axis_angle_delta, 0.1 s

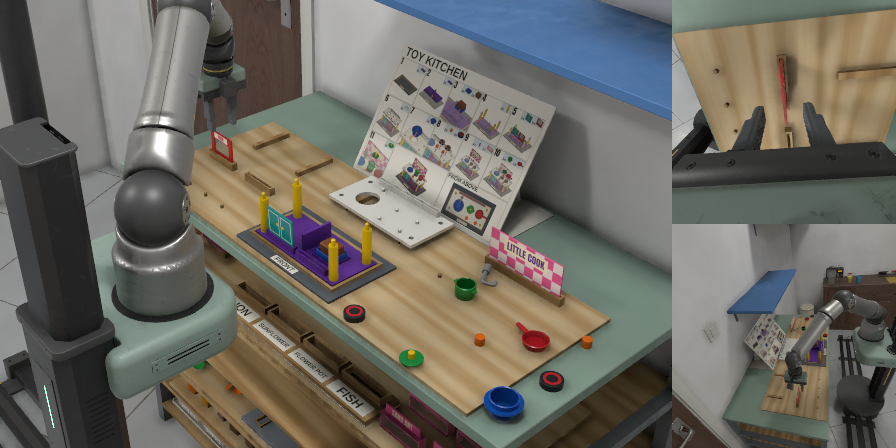R 473 478 116, 0 0 -100, 100 1 0, 44. Base. Camera -540 -1154 1094, 53 65 -55, 77 -64 0

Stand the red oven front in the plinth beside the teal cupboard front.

position: 0.2 0.6 -0.1; rotation: 0.74 -0.67 0.10 0.4
base: 0.0 0.0 0.0
